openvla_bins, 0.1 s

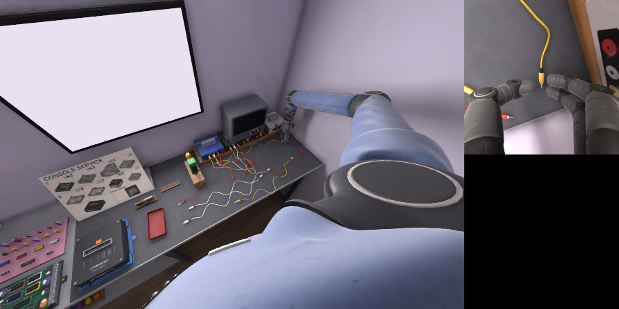R 410 -125 1226, 11 60 79, 7 -80 60, 17, tips 0 -20 159, 15 18 160, -15 21 176. Base. Head -29 52. Camera 927, 0 -62 -79

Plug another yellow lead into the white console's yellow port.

125 129 130 134 125 124 41 128 128 128 128 128 128 128 128 128 128 128 128 128 128
